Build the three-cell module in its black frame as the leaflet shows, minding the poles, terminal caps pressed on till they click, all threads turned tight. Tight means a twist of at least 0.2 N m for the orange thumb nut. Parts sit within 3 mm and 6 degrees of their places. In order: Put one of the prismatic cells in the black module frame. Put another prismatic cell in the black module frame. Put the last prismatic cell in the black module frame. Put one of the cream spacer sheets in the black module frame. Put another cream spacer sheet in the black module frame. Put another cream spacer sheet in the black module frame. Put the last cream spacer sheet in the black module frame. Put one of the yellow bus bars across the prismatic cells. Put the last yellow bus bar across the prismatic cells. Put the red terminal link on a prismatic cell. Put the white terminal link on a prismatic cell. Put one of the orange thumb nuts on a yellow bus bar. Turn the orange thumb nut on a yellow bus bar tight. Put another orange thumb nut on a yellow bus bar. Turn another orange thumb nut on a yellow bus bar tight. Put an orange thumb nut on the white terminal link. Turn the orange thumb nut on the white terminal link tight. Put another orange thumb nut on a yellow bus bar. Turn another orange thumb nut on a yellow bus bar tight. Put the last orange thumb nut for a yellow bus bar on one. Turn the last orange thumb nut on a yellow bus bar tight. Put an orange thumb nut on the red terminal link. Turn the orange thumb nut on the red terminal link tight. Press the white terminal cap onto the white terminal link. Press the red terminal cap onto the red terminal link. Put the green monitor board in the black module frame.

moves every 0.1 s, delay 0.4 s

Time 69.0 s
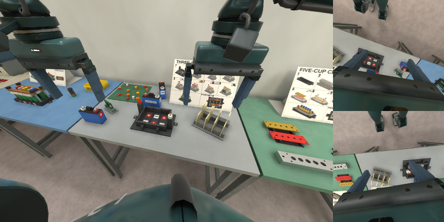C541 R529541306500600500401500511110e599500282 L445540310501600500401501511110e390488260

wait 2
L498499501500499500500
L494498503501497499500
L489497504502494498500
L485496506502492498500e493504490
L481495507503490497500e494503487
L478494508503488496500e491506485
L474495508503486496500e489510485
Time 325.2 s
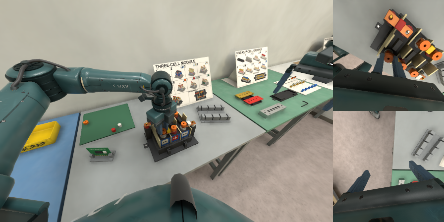C541 R609551324500600500438501579110e629519255 L498593325499600500571501571024e424531315

L500500500500562499500
L500500500500561500500e499500500
L500500500500562500500
L500500500500562499500
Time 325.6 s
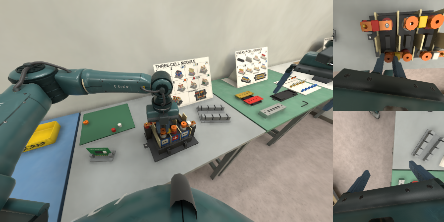C541 R609551324500600500438501579110e629519256 L498593325499600500600501502024e424533315

L500500500500561499500
L500500500500562500500
L500500500500562500500
L500500500500562499500e500500500
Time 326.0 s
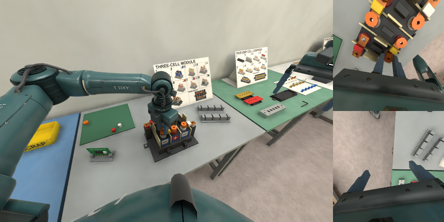C541 R609552324500600500438501579110e629520255 L498593325499600500564501423024e424534315

L500500500500562499500
L500500500500562500500
L500500500500562500500
L500501500500561500500
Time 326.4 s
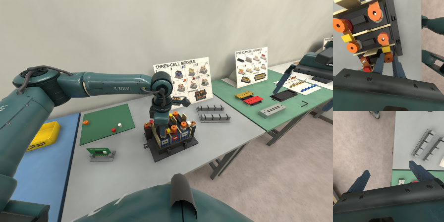C541 R609552324500600500438501579110e629520255 L498593325499600500480500402024e424535315

L500501500500561500500
L500501500500563500500
L500501500500558500500
L500501500499537500500
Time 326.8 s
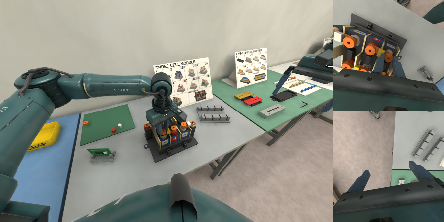C541 R609553324500600500438501579110e629520255 L498594325499600500411499454023e424536315

L500501499499514500510
L500501499500502500508
L500501500
hold
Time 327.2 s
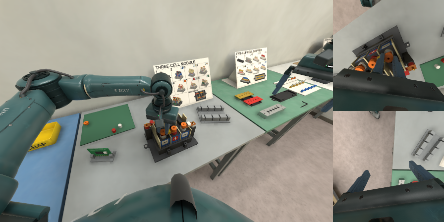C541 R609553324500600500438501579110e629520255 L498594325499600501408499539023e424537315

hold
hold
L500501500499475500500
L500500500499450500500
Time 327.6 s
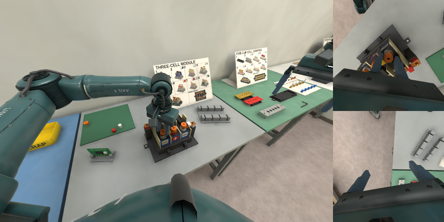C541 R609553324500600500438501579110e629520255 L498594325499600501413499550031e423538315

L500500501500439501500
L500500501500438501500
L500500501500438500500
L500500501500437500500
L500500500500438500500e500498500
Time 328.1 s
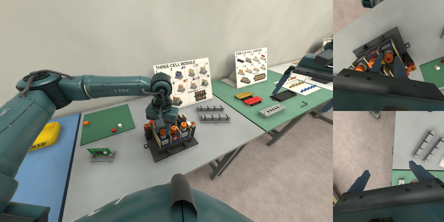C541 R609552324500600500438501579110e629520255 L498594325499600500402500519032e423538315

L500500500500438500500
L500500500500439500500
L500501500500439500500e501497500
L500500500500438500500
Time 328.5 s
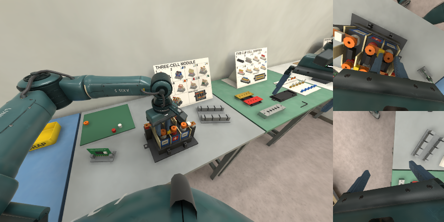C541 R609553324500600500438501579110e629520255 L498594325499600500424499435031e424538315

L500500500500439500500
L500500500500439500500
L500500500500439500500
L500500500500439500500
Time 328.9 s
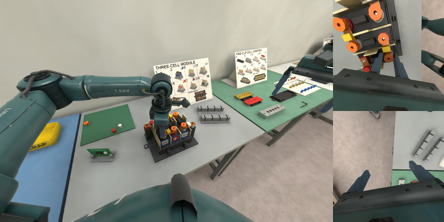C541 R609553324500600500438501579110e629520255 L498594325499600500504500400031e424537315

L501500501500438500500
L502499504500437500500e500496500
L501499508501437500500e501495500
L500499512503436500500e498495499
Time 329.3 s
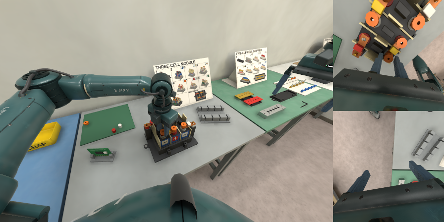C541 R609552324500600500438501579110e629520255 L498594325499600500580501439031e424537315

L497500515504440501500
L494501517504460502500
L491502519504482502487
hold
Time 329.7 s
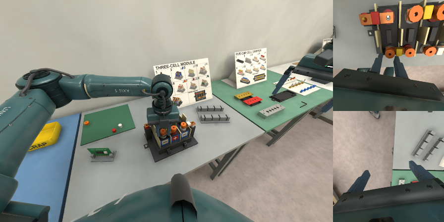C541 R609553324500600500438500579110e629520256 L499595322499600497597502523031e424537316

L500500500501499501500
hold
L501500499500504500500
L501500499500525500500
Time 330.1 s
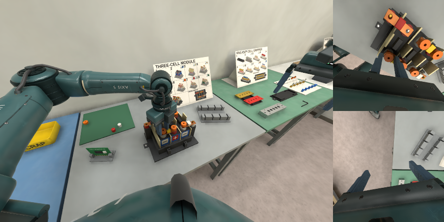C541 R609551324500600499438501579110e629519255 L498593325500600499570501571030e424534314

L501500499500548500490
L501500499500560500500
L501500499500563500500
L500500498500563500500e499498500
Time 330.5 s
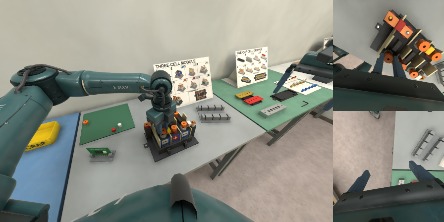C541 R609551324500600500438501579110e629519255 L498593325499600500571501571025e424534315

L500500498500562500500
L500501498500563500500
L499501498500563500500
L499501499499562500500
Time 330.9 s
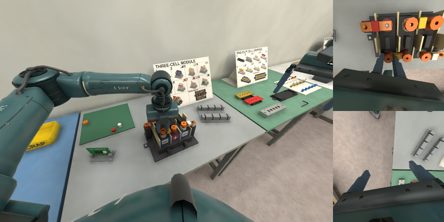C541 R609551324500600500438501579110e629519255 L498593325499600500600501502025e424535315

L499501499499562501500
L498501499500563501500
L498501500500562500500
L498501500500562500500
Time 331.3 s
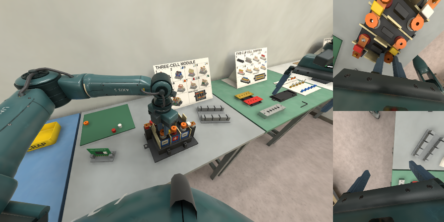C541 R609553324500600499438501579110e629520255 L498594325500600501564501423025e423537315

L500501500500563500500
L500501500500562500500e501497500
L500501500500562500500
L500501500500563500500
